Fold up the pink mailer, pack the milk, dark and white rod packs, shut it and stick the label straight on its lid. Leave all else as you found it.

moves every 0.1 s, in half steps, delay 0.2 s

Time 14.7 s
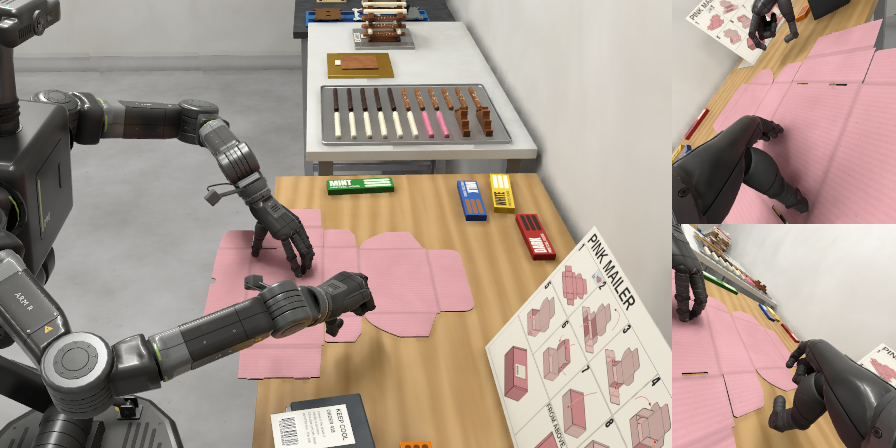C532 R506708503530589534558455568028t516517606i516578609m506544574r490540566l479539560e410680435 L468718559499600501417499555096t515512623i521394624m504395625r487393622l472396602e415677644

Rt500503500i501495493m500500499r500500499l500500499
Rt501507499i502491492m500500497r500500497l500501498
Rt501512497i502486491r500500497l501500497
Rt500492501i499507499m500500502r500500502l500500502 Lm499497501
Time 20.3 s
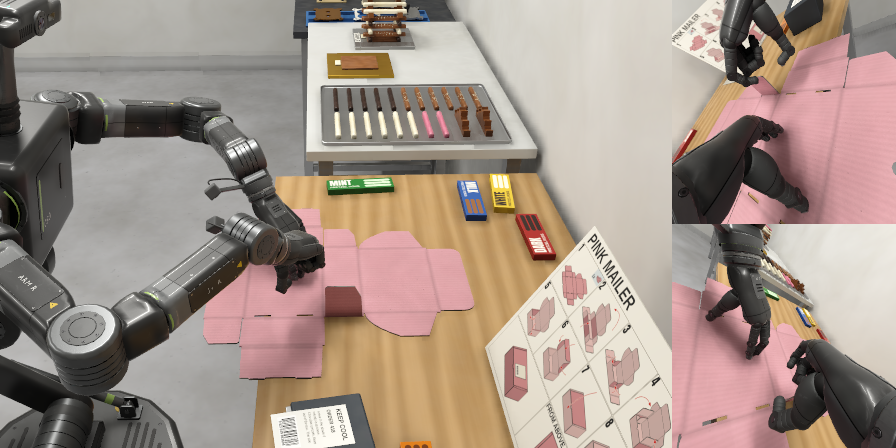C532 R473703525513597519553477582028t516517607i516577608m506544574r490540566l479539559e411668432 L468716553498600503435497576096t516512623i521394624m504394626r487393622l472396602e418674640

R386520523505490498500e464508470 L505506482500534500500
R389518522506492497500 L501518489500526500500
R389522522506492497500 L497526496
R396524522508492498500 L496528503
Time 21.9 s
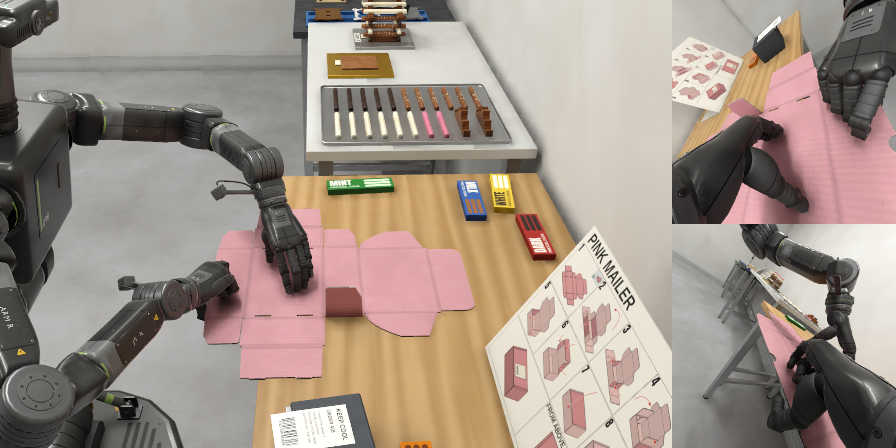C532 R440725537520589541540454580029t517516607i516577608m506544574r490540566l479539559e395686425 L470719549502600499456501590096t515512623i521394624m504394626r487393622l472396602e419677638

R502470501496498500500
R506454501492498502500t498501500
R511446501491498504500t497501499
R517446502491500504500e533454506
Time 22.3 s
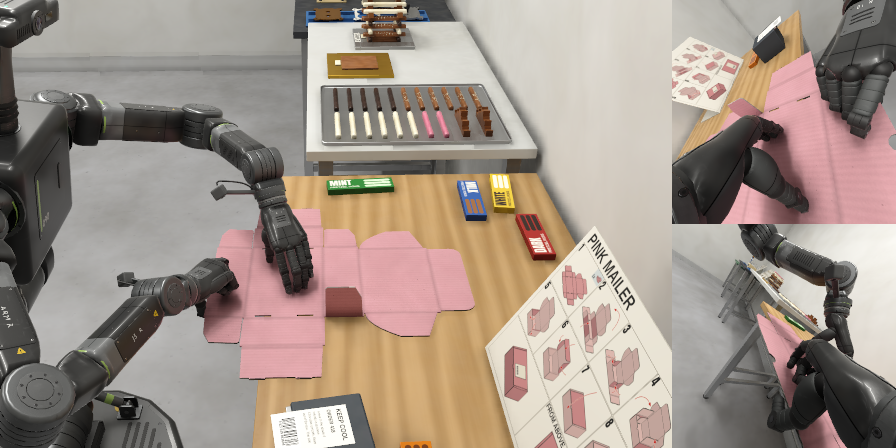C532 R440721537520590539540456581029t517516607i516577608m506544574r490540566l479539559e396683425 L470719549502600499456501590096t515512623i521394624m504393625r487393622l472396602e419677638

R523448503491500504500
R532452503491500504500
R539458503490498506500
R544464503490498506500
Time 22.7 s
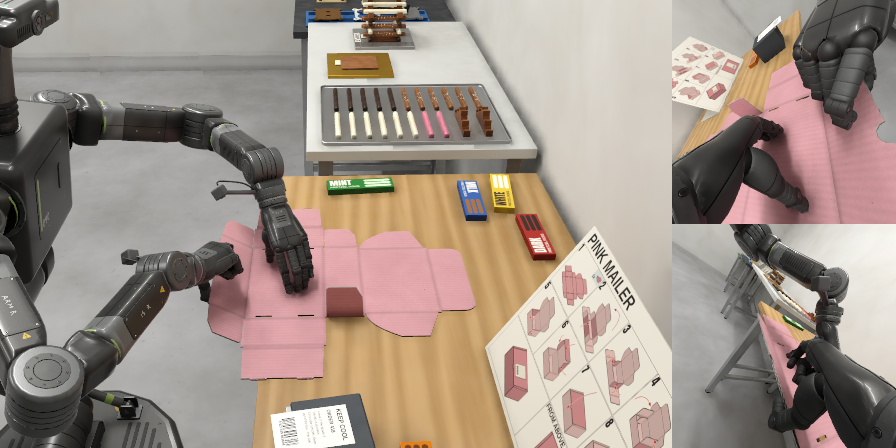C532 R443712537517593534541462583029t516516607i516577608m506544574r490540566l479539559e402676426 L470719549502600499456501590096t515512623i521394624m504393625r487393622l472396602e419677638

R548470503491498504500 Lm501500501
R551478502492500502500t497502499
R554484501
R545490501
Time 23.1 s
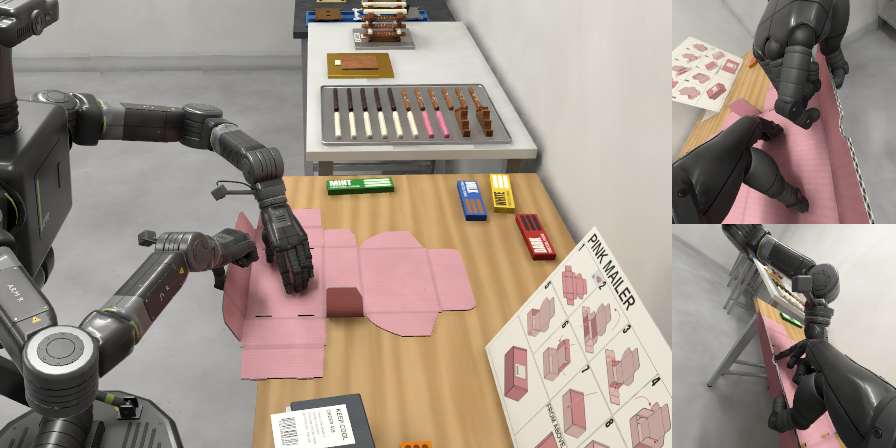C532 R451707537514595529542468585028t516517607i516577608m506544574r490540566l479539559e408670430 L470719550502600499456501590096t515512623i521394624m504393625r487393622l472396602e419677638

hold
R496500500
R461506497501500498500 Lm500501502
R438518497505500498500t499501500
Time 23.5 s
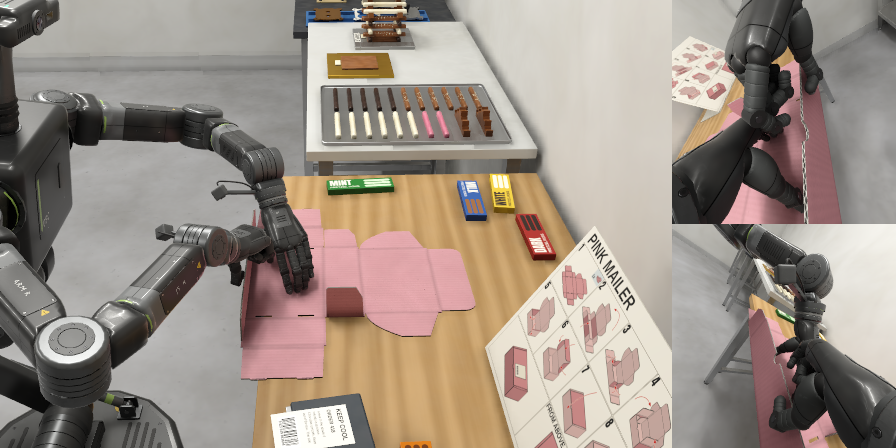C532 R456706538514595528542469585028t515517606i516577608m506544574r490540566l479539559e410669431 L470719550501600499456501590096t516512623i521394624m504393625r487393622l472396602e419677638

R430530495509498496500
R445530498509498496500t501500500
R469516499t501499500
R491504500503500499500
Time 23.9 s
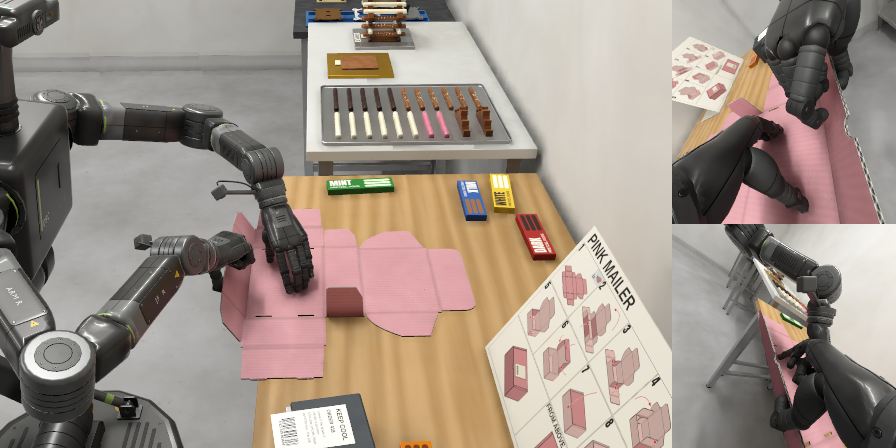C532 R445711537517593532541464584027t514518606i516577608m506544574r490540566l479539559e404674427 L470719549502600499456501590096t515512623i521394624m504393625r487393622l472396602e419677638

Rt501499500 Lm501501501
hold
R500498500
Lm500502502
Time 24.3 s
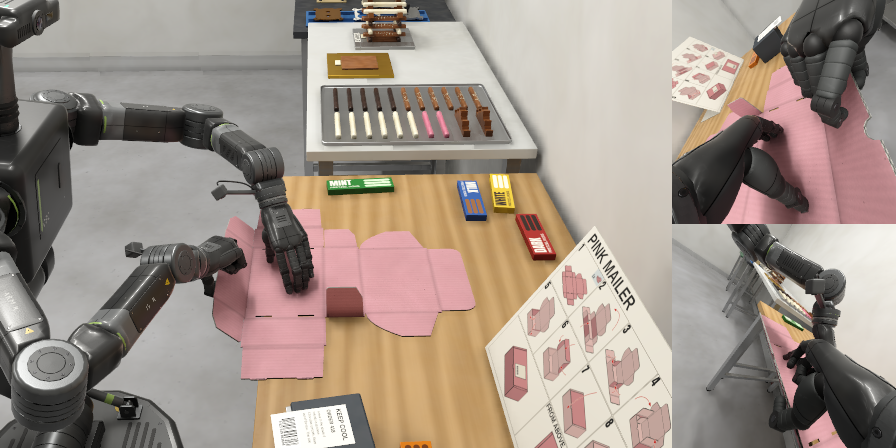C532 R444711537517593533541463583028t516517606i516577608m506544574r490540566l479539559e403675426 L470719549501600499456501590096t515512623i521394624m504393625r487393622l472396602e419677638

R502498501
R502500501
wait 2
R504502471503508499500
R508504443504516497500
R509504423506522497500
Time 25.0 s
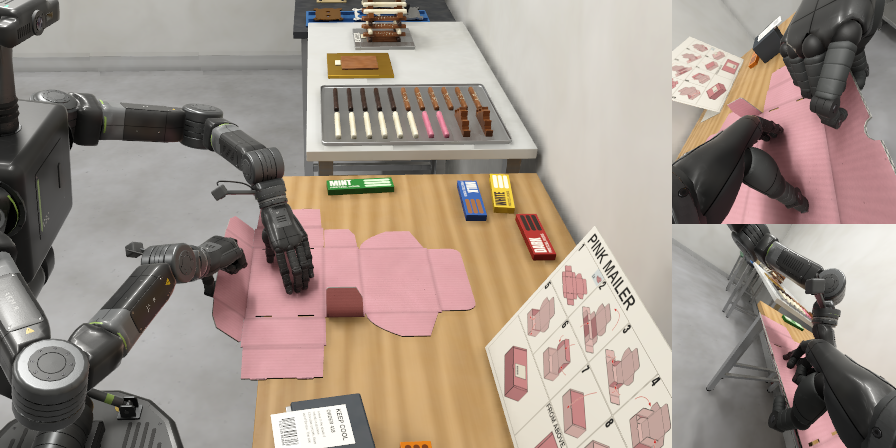C532 R444712536518593533542462583028t516517606i516577608m506544574r490540566l479539559e402675425 L470719549501600499456502590096t516512623i521394624m504393625r487393622l472396602e419677638

R506504424507522495500
R509504423507522495500
R509506423507522495500 Lm501502501
R508506425506522497500
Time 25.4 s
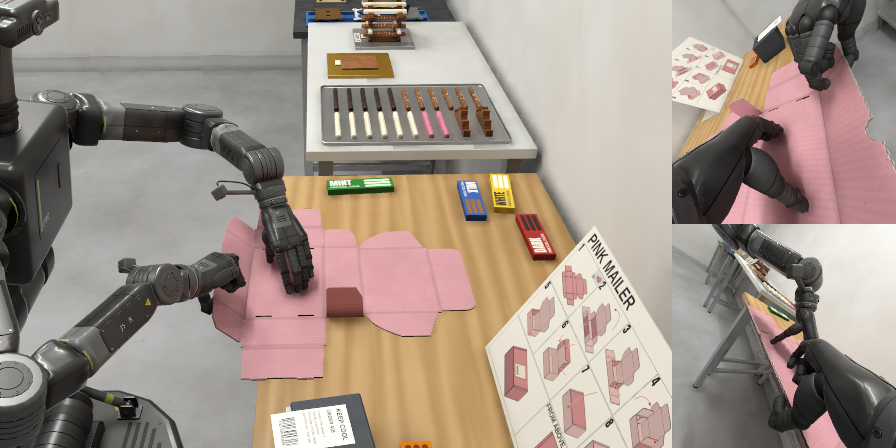C532 R446713521525590534552457574028t516517606i516577608m506544574r490540566l479539559e388674416 L470719549502600499456501590096t515512623i521394624m504393625r487393622l472396602e419677638

R510502430506520497500
R521484457504514497500
R534466487
R544454514
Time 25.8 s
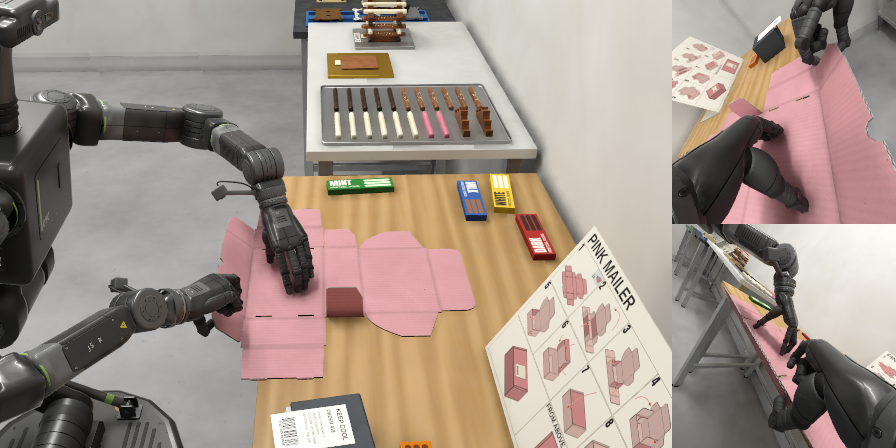C532 R450711508532588534560453564028t516517606i516577608m506544574r490540566l479539559e377670411 L470719549501600499456501590096t515512623i521394624m504393625r487393622l472396602e419677638

R544456528e550496517 L495522504508502506500m501503502
R537460542
R527470551
R517480561
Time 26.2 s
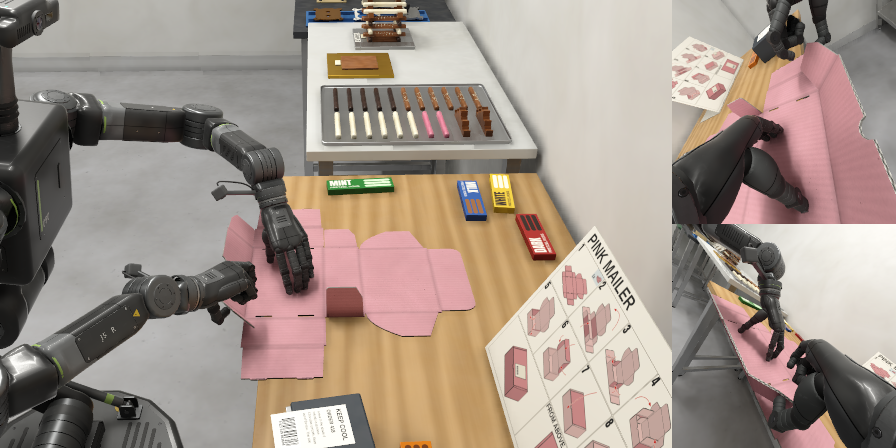C532 R457704512532588534560453564028t516517607i516577608m506544574r490540566l479539559e385669414 L470719549502600499457501590096t515512623i521394624m504394625r487393622l472396602e419677638

R507490563
R499502565 Lm501502503
R491512563
R481524558
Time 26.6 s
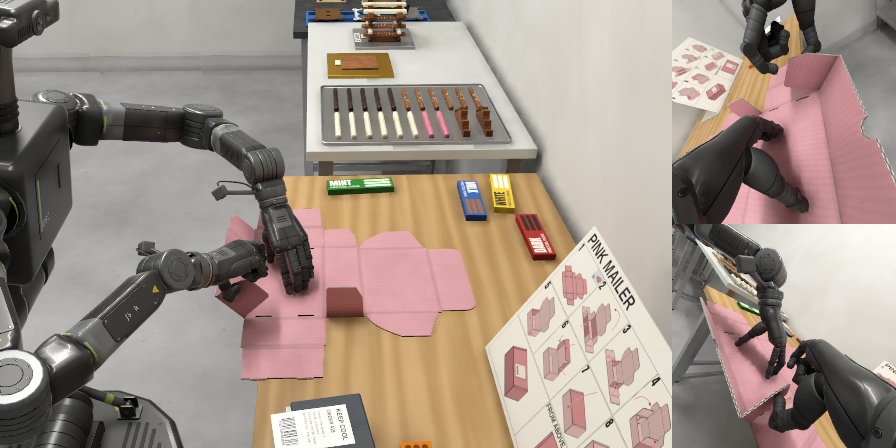C532 R459702524532588534560453564028t516517607i516577608m506544574r490540566l479539559e395675421 L470719549502600499457501590096t515512623i521394624m504394625r487393622l472396602e419677637

R475530548
R472532535
R475528525 Lm501502501
R483522516
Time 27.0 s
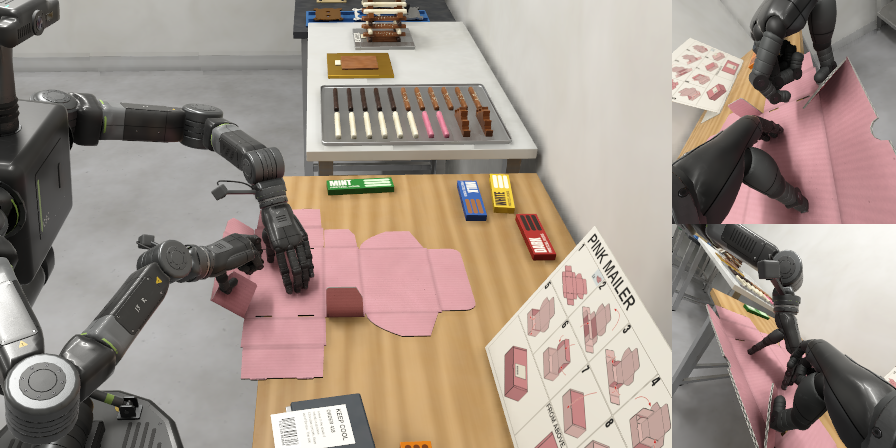C532 R454707534532588534560453564028t516517606i516577608m506544574r490540566l479539559e399683427 L470719549502600499457502590096t515512623i521394624m504393626r487393622l472396602e419677638

R489516508
R495508504
R497496501t501499501
R505464491e507470490
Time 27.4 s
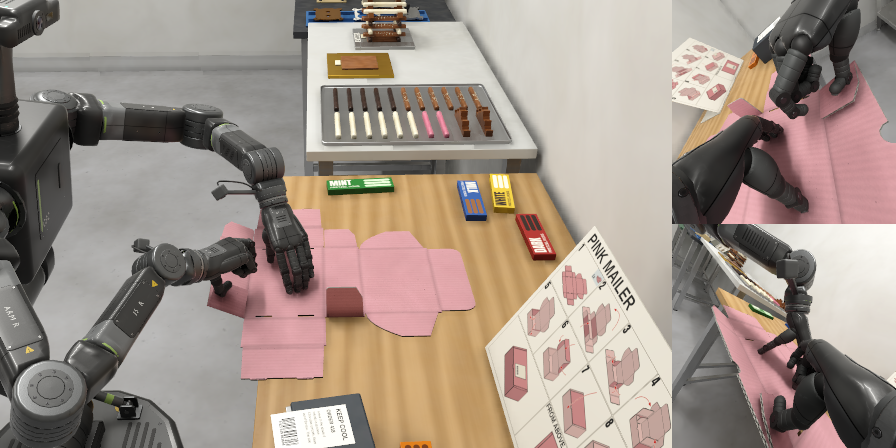C532 R452711536532588534560453564028t515517606i516577608m506544574r490540566l479539559e399687428 L470719549502600499457502590096t515512623i521394624m504393625r487393622l472396602e419677638

R510428481
R514406473t501500500
R513406475 Lm500503501
R508438484
